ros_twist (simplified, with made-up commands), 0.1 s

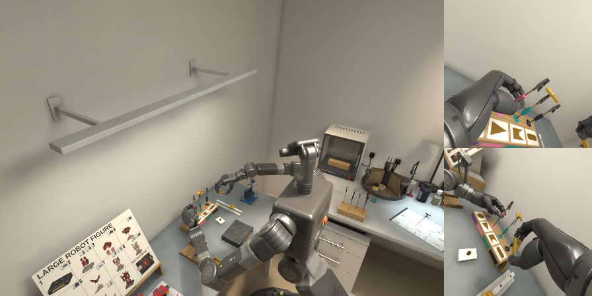R 518 -146 928, 29 24 -93, 71 59 38, 42, tips 15 17 125, 24 75 125, 6 75 125, -10 42 59, -22 40 53. L 609 21 879, 29 -95 -8, -96 -29 -5, 8, tips 15 -35 125, 24 -58 126, 6 -59 125, -10 -41 59, -21 -40 53. Base. Camera -230 941 1961, 50 -72 -48, -82 -57 0

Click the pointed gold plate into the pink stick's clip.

right_twist: {linear: {x: 0.023, y: 0.096, z: 0.044}, angular: {x: -0.20, y: 0.22, z: 0.09}}
right_gripper: {position: 0.027}
right_thumb: {thumb_x: 0.000, thumb_y: 0.000, thumb_z: 0.000}
right_index: {index_x: 0.000, index_y: 0.000, index_z: 0.000}
right_middle: {middle_x: 0.000, middle_y: 0.000, middle_z: 0.000}
right_ring: {ring_x: 0.000, ring_y: 0.000, ring_z: 0.000}
right_little: {little_x: 0.000, little_y: 0.000, little_z: 0.000}
left_twist: {linear: {x: 0.002, y: 0.002, z: -0.051}, angular: {x: 0.10, y: 0.09, z: 0.00}}
left_gripper: {position: 0.000}
left_thumb: {thumb_x: 0.000, thumb_y: 0.000, thumb_z: 0.000}
left_index: {index_x: 0.000, index_y: 0.000, index_z: 0.000}
left_middle: {middle_x: 0.000, middle_y: 0.000, middle_z: 0.000}
left_ring: {ring_x: 0.000, ring_y: 0.000, ring_z: 0.000}
left_little: {little_x: 0.000, little_y: 0.000, little_z: 0.000}
cmd_vel: {linear: {x: 0.000, y: 0.000}, angular: {z: 0.00}}
